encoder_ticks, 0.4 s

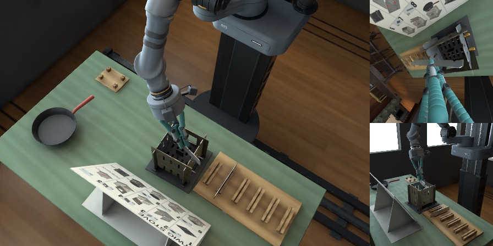R joints 26 -29 40 118 -103 -35 113, 564 90 977, 11 48 -87, 31 -85 -43, 6. Torso joints 864. Base. Camera 970 341 1960, -42 -26 -87, -57 82 3
2345,1717,2506,3395,876,1644,3333,6,864,0,0,2048

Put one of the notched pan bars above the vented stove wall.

2324,1795,2566,3239,668,1486,3419,0,864,0,0,2048
